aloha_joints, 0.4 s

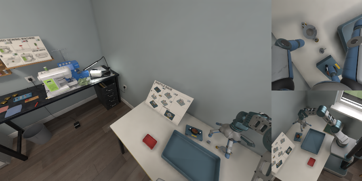R joints 28 -32 41 87 0 50 -105, 660 -45 856, 3 1 -100, -33 94 0, 105, tips 0 -60 157, 124 0 138, 0 64 158, -124 0 138. Torso joints 580. Base. Camera 4 221 1564, 58 53 -62, 67 -74 0
[0.488, -0.556, 0.716, 1.519, -0.006, 0.879, -1.837, 0.65, 0.000, -0.060, 0.157, 0.124, 0.000, 0.138, 0.000, 0.064, 0.158, -0.124, 0.000, 0.138, 0.580, 0.000, 0.000, 0.000]

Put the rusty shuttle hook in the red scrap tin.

[0.351, -0.507, 0.677, 1.577, -0.023, 0.839, -1.123, 0.44, 0.000, -0.040, 0.145, 0.124, 0.000, 0.138, 0.000, 0.046, 0.156, -0.124, 0.000, 0.138, 0.580, 0.000, 0.000, 0.000]
